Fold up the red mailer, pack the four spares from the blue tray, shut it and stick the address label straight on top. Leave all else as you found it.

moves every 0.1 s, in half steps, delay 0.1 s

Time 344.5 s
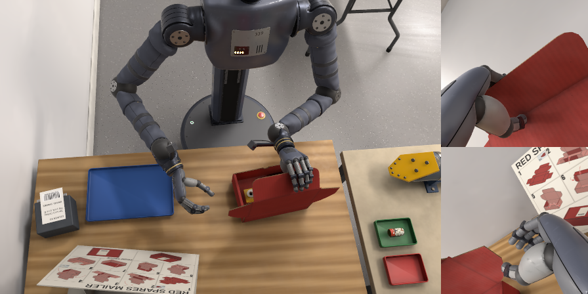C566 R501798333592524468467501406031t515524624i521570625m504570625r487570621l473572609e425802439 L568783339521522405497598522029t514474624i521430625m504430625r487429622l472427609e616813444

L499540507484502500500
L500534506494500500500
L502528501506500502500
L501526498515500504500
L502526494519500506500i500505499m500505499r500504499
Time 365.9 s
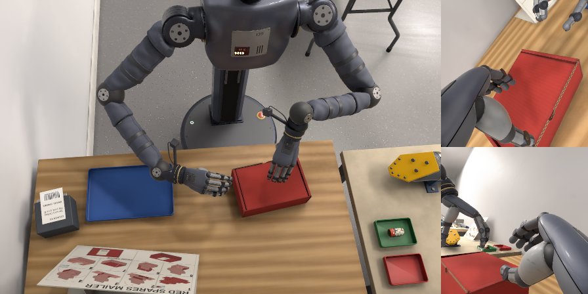C566 R513807354591541504537423448036t515520624i521572626m504571626r487572622l472573609e418787423 L563810368497600497538503593089t515505624i521401625m504402625r488401622l472401605e640786425

R397494510497518510500t501500500i500499500m500499500 L597486469489538507500
R397502513495522512500t500508499i500496499m500498499 L597484469489540507500
R399506514494522510500t499500500i500503500m500502500 L600486469489540507500
R399506514492524512500i500502500m500501500 L594488470489536507500
R399506514494524513500t500498501 L558492481492522504500
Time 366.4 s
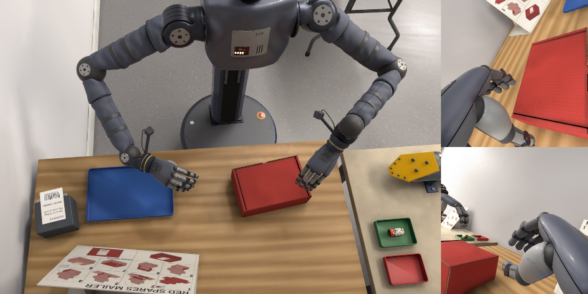C566 R485806356586550485534424445028t515525624i521568625m504569625r487570622l472573609e404772437 L589806360489599490568515572089t515505624i521401625m504401626r488401622l472401605e659772442

R399506514495524512500 L518496494496508502500
R396506514494524510500
R396506514494524513500 L496502502
R399506514494524513500
R400506512495524512500
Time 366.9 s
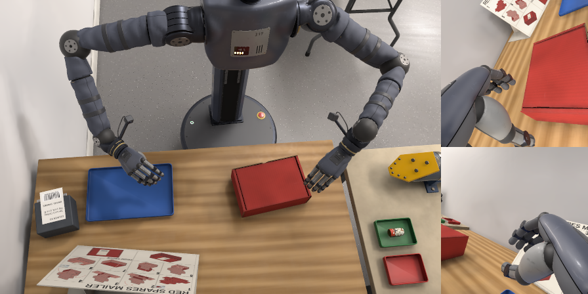C566 R457808359573558464531425442031t515524625i521570625m504570625r487570622l472573609e396750445 L594805358487598488572518567089t515505624i521401625m504401626r488401622l472401605e661770445

R399506511495524512500
R397506513494524513500
R396508514494524513500
R396508514492524512500
R396508514492524512500
